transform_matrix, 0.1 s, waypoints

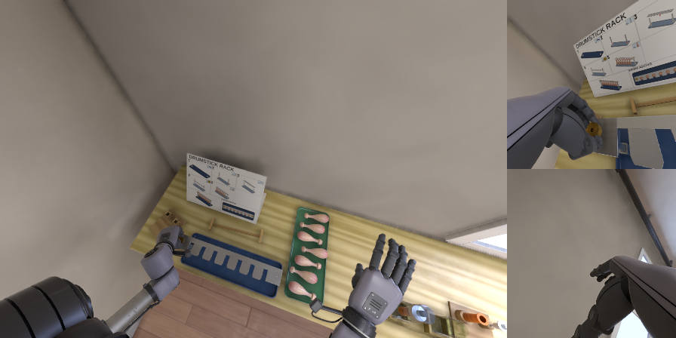R 447 -165 519, 89 -5 -45, 46 1 89, 96, tips 15 -12 123, 26 105 124, 5 106 125, -16 106 122, -40 102 103. L 203 395 197, 0 0 -100, -67 -74 0, 19, tips 15 -30 124, 22 -63 125, 5 -63 125, -12 -43 56, -28 -40 51. Base. Camera 218 38 1043, 45 30 -84, 55 -83 0
right matrix: 0.041 0.455 0.889 0.447 0.999 0.006 -0.050 -0.165 -0.028 0.890 -0.454 0.519; gripper: 0.096; thumb: 0.015 -0.012 0.123; index: 0.026 0.105 0.124; middle: 0.005 0.106 0.125; ring: -0.016 0.106 0.122; little: -0.040 0.102 0.103
left matrix: 0.741 -0.672 -0.003 0.203 -0.672 -0.741 0.002 0.395 -0.003 0.001 -1.000 0.197; gripper: 0.019; thumb: 0.015 -0.030 0.124; index: 0.022 -0.063 0.125; middle: 0.005 -0.063 0.125; ring: -0.012 -0.043 0.056; little: -0.028 -0.040 0.051
base: 0.000 0.000 0.000

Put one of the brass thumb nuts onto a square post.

right matrix: 0.043 0.455 0.890 0.447 0.999 0.005 -0.051 -0.165 -0.028 0.891 -0.454 0.519
left matrix: 0.359 -0.933 0.000 0.203 -0.933 -0.359 -0.001 0.396 0.001 0.000 -1.000 0.198; gripper: 0.004; thumb: 0.018 -0.064 0.110; index: 0.021 -0.048 0.119; middle: 0.005 -0.045 0.116; ring: -0.012 -0.043 0.055; little: -0.028 -0.040 0.050
